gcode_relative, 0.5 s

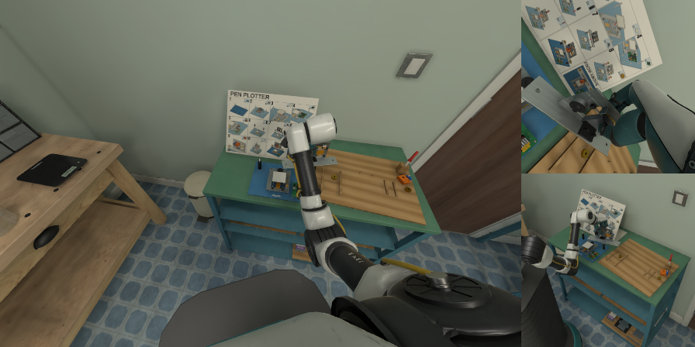R 535 -358 181, -1 -35 -94, 99 -16 5, 6, tips 15 36 124, 23 57 125, 6 57 125, -10 43 56, -22 42 51. Base. Head -15 48. Camera 82 -24 655, 62 -17 -76, -26 -97 1

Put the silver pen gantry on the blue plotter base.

G91 G1 X0.3 Y0.3 Z0.0 A0.0 B0.0 C0.0 S0.0
M100 (base) 82.5 112.5 -7.3
